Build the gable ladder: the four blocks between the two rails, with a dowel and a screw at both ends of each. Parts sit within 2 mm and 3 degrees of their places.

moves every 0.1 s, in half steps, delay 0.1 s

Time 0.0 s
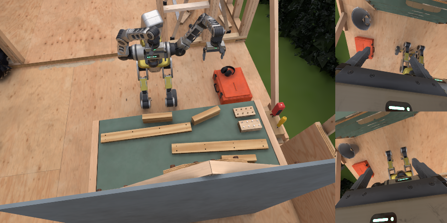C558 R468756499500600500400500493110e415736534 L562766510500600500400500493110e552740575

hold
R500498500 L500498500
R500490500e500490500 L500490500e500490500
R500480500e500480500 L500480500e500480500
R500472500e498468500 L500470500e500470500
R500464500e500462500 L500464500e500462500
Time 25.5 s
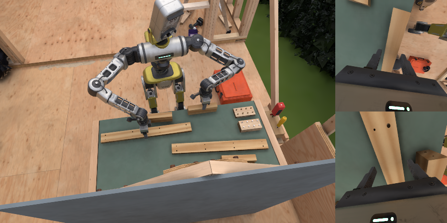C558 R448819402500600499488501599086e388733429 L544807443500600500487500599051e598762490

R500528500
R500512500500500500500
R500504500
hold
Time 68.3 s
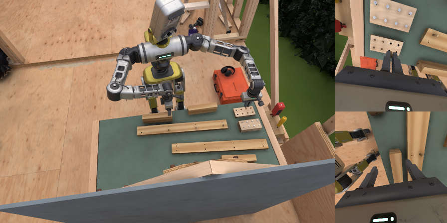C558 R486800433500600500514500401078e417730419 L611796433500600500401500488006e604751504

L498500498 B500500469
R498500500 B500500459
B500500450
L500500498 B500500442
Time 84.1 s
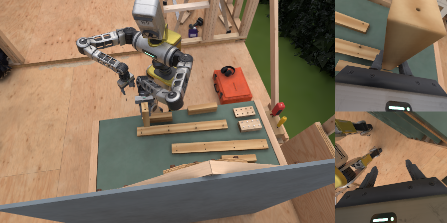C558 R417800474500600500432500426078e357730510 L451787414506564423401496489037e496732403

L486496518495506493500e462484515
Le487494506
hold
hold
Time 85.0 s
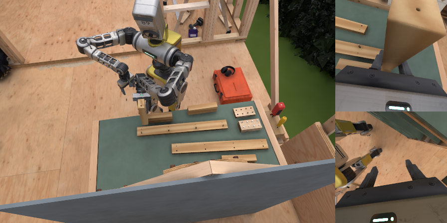C558 R417800474500600500432500426078e357730510 L448787417506561421400500493037e486727407

L485500476e497466508
L474498459e498454512
L469500452e503464508
L472504456e503484504
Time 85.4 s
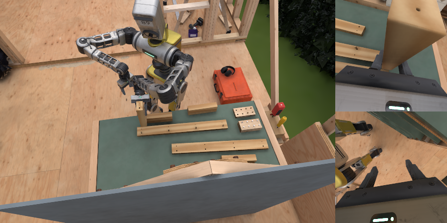C558 R417800474500600500432500426078e357729510 L445787412506561421400500493037e486721408

L481510468500500500500
L490522483
L495536495
L500536500
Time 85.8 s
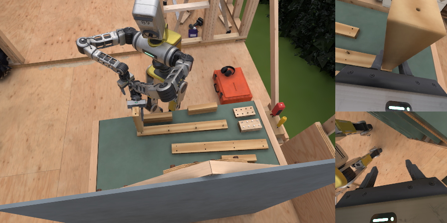C558 R417800474500600500432500426078e357730510 L440790405506562421400500492037e486721409

L500530502
L500530502
L498534502
L500540500
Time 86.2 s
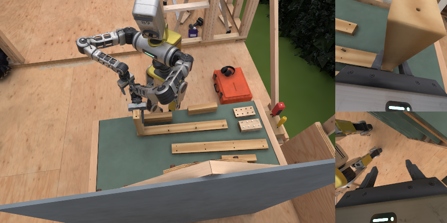C558 R417800474500600500432500426078e357729510 L440797405506561421400501492037e484726408

L500546500
L500546500
L500552502
L500552502
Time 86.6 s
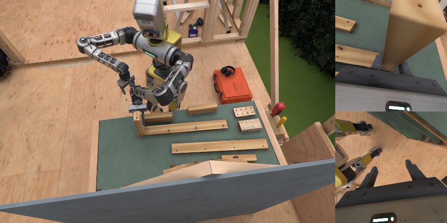C558 R417800474500600500432500426078e357729510 L440801405507559420400500492038e482729408

hold
hold
hold
hold
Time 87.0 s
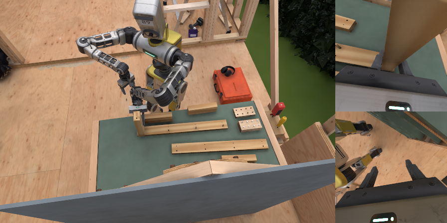C558 R417800474500600500432500426078e357730510 L440803405507559419400500492037e481731409

R497490496 L500526502
R497476496 L500518500
R497454496 L500510500
R500432498 L500504500
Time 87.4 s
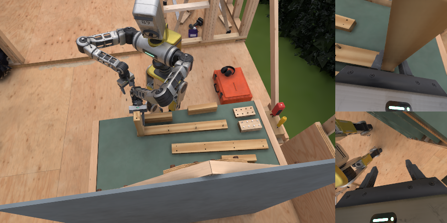C558 R417798474500600500432500426078e357728511 L440803405507559419400500492037e481731408

R500414498 L500502500
R500404500 L500502502506500499524
R500402500e508448517
R500402500e510448517
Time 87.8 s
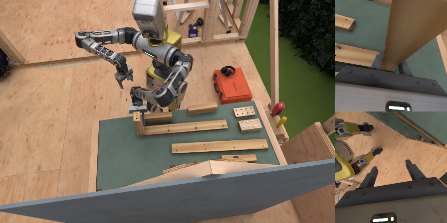C558 R417781474500600500432500426078e357720514 L440803405506560421400500492043e482731408

R500410500e510456515
R500424500e510466511
R500448500e509476507
R500468500 L498500502
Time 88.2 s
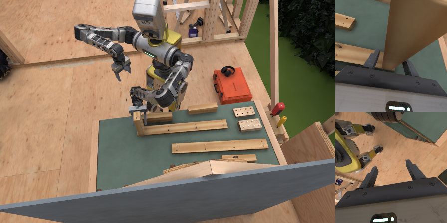C558 R417762474500600500432500426078e359710517 L441803405507561421400501492061e483731408

R500486500 L498496512
R500496500 L498488527
L498478547
L498466561502502500500
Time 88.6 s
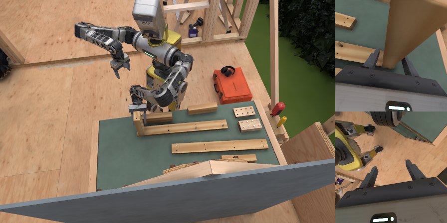C558 R417757474500600500432500426078e360708518 L440802408507562421400501492061e481731409

L509450551505506495500e488452514
L525438533509510491500e512422510
L543422516512514486500e547396505
L554410509518516483500e579398503
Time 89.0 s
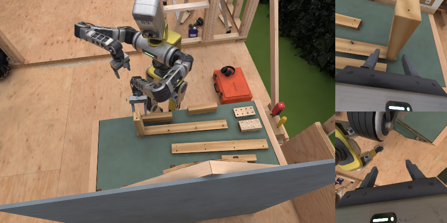C558 R417757474500600500432500426078e360708518 L442792418505564423400504497061e480722411

L561406504520518483500e606398507
L567414501522518481500e624422507
L576432491523520479500e641460500
L586452480523522479500e653496497
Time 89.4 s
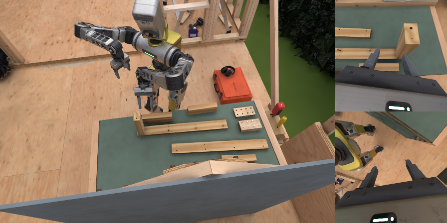C558 R417757474500600500432500426078e360708518 L455773419504573432402516511061e500702412

L594478467523522479500
L597498460523522479500
L597518456523522479500
L596530452523522479500
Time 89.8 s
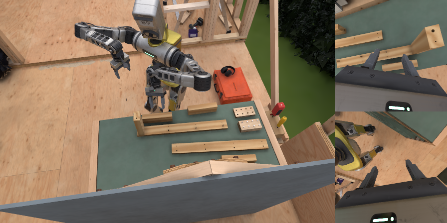C558 R417757474500600500432500426078e360708518 L474767413506583445409526531061e534706412

L598534450521522479500
L600534450521522479500
L600534450521522479500
L600534450521520477500
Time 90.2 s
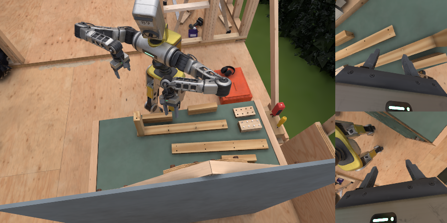C558 R417757474500600500432500426078e360708518 L495774403511590459420532550061e561727419

L600534450521520477500
L600534450521522479500
L600532450521522479500
L602532447521522479500
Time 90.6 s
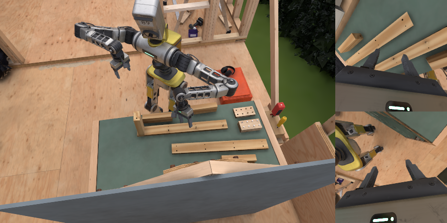C558 R417757474500600500432500426078e360708518 L515781393519594471434534567061e573742431

L602532447521522479500
L602532447521520479500
L600530448521520477500
L602530447521522477500
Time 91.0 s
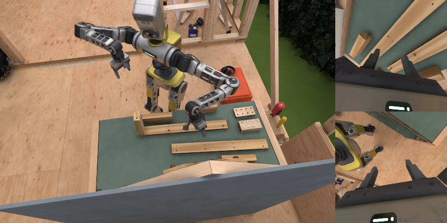C558 R417757474500600500432500426078e360708518 L537788382529594483450530582061e576746437

L601530445519522479500
L601530445519522479500
L599528446521522479500
L599528444521522479500
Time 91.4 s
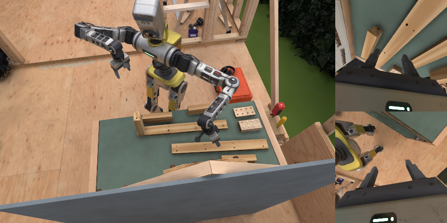C558 R417757474500600500432500426078e360708518 L558795371540591492468522592061e576744436

L599528444521522477500
L599526446521524477500
L591524447519522479500
L582522450516520484500
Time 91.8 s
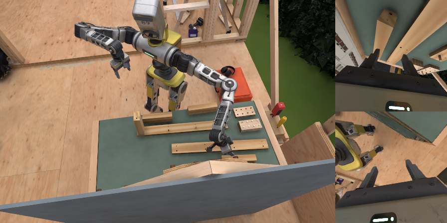C558 R417757474500600500432500426078e360708518 L579801360553585500486509599061e571740428

L559516461510514486500
L537510475507510491500
L514504486
L503500494500502498500
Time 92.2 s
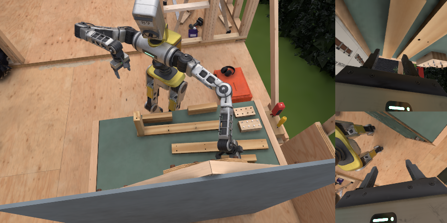C558 R417757474500600500432500426078e360708518 L593805353561579502497500600061e563739420

hold
hold
L500510498
L500524498
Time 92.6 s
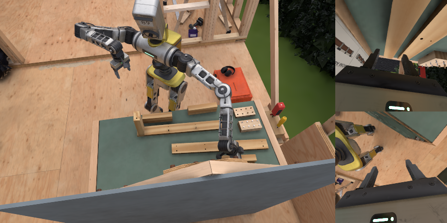C558 R417757474500600500432500426078e360708518 L593805352561579501497500600061e563739420

L502540498
L502548498
L502542500
L500530500
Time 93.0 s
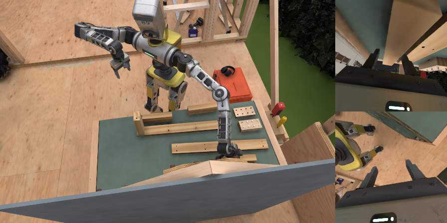C558 R417757474500600500432500426078e360708518 L594814352562579502497500600061e560741418

L498516500
hold
L500500500
L500500500500500500460
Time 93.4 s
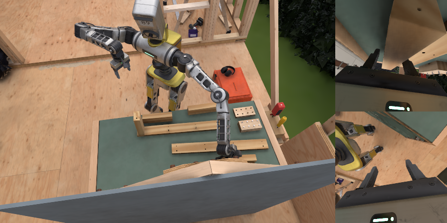C558 R417757474500600500432500426078e360708518 L594817352562579501497500600061e558742416

hold
L500500500
hold
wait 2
L500486500
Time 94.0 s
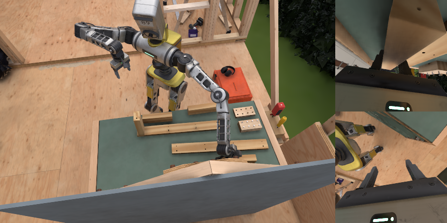C558 R417757474500600500432500426078e360708518 L594817352562579501497500600037e558742416

L500472502
L493456511
L484446527
L467446551
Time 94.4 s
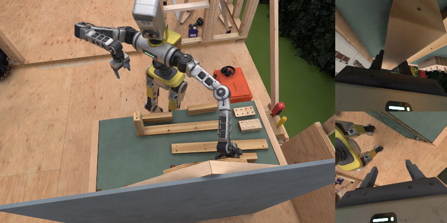C558 R417757474500600500432500426078e360708518 L593810354562579501498500600037e561741419

L456448573
L449448584
L448450588
L449452584
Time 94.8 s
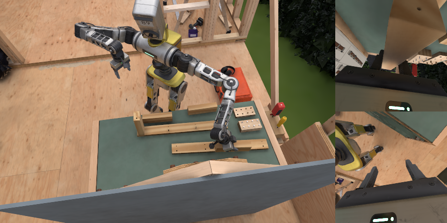C558 R417757474500600500432500426078e360708518 L583799369562579501498501600037e574742433

L454458575
L465470555
L476482534
L488492516
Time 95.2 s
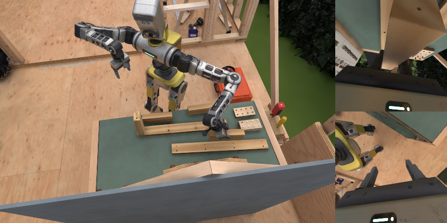C558 R417757474500600500432500426078e360708518 L575791383562579501498501600037e580744443

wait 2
L500498500
hold
B500500505
B500500513
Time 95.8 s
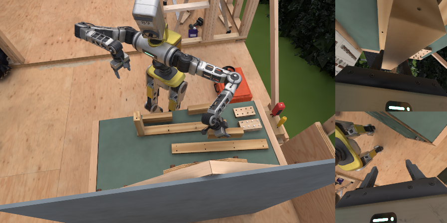C558 R417757474500600500432500426078e360708518 L574791384562579501497500600037e580744443

B500500523
L502500502 B500500533
B500500542
B500500550
